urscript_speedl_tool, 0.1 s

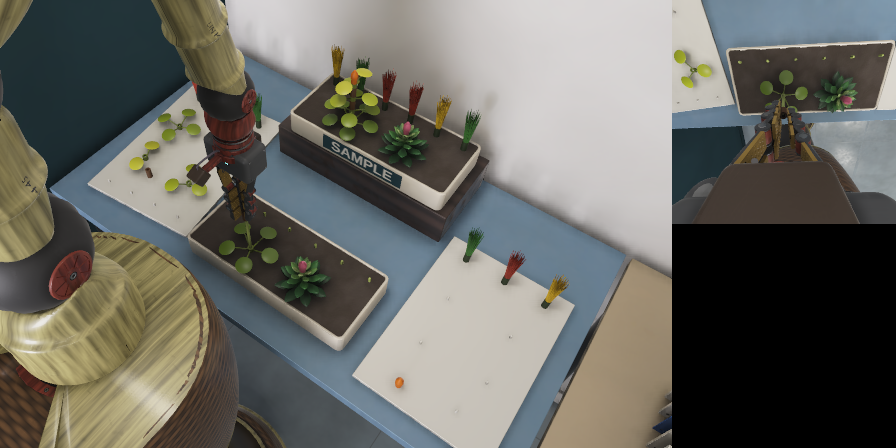R -138 856 633, 0 100 -1, 81 0 -58, 9. Base. Camera 1053, 3 82 58, 100 -3 0

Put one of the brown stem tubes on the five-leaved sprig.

speedl(in_tool([0.001, 0.000, 0.147, 0.00, 0.00, 0.00]), a=5)
rq_move(255)
set_base([0.000, 0.000, 0.00])
